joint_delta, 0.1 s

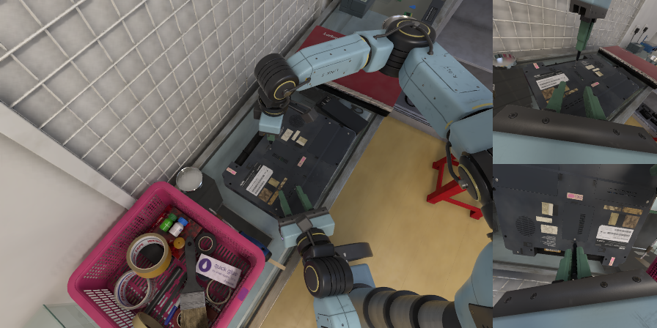R joints -30 79 34 112 -98 97 -142, 312 -509 122, 0 0 -100, 39 92 0, 9. L joints 55 -10 -89 84 -143 25 20, 300 -341 104, 8 -94 -34, -100 -9 1, 34. Torso joints 403. Camera 413 -145 734, -3 -43 -90, -98 17 -5

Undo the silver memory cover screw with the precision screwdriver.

R501500503501502503384491
